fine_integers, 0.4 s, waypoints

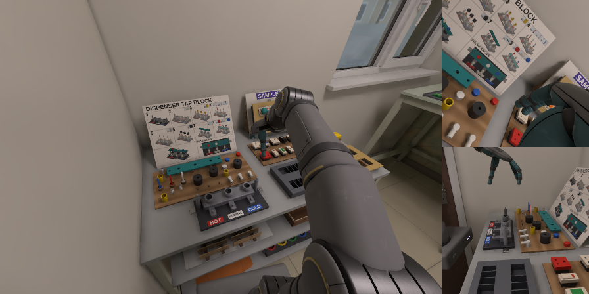R 434 -66 248, 0 0 -100, 100 0 0, 81, tips 13 -10 103, 18 89 104, 3 90 105. Camera 24 142 584, 77 -15 -62, -20 -98 0
43426,-6640,24827,22207,22203,4,8060,1258,-1032,10331,1784,8896,10429,337,8961,10529

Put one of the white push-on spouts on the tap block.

43426,-6640,21027,22208,22199,-1,8060,1258,-1031,10331,1784,8896,10429,337,8961,10529
